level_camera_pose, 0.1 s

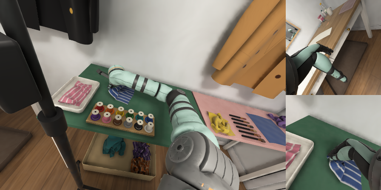R -92 449 550, -37 93 6, 29 6 96, 0, tips 9 38 105, 18 46 106, 3 50 105. L -540 331 32, 0 100 0, 89 0 -45, 81, tips 13 10 103, 18 -89 104, 3 -89 105. Base. Head -55 30. Camera 499, 17 63 76, 97 -26 0
R477612388463593506529506596000t500500500i500500500m500500500 L365583258500600500589500455081t500500500i500500500m500500500 B500500500 E500500

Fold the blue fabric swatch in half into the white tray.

R477613388463593506528506596000t506524490i498481491m501493498
